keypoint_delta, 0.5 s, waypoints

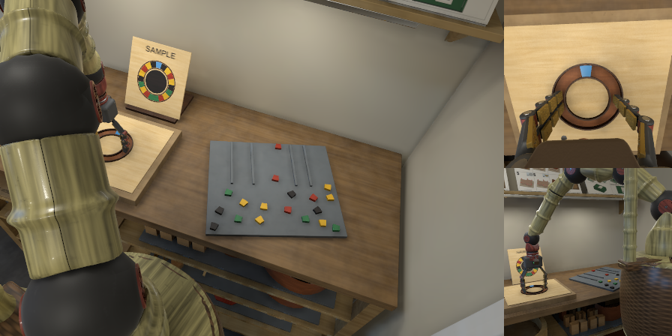R -367 842 764, 0 100 0, 96 0 -29, 103. Base. Camera 1768, 9 76 64, 99 -11 0

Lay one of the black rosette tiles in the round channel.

R500482500500500500500500500 B500500500
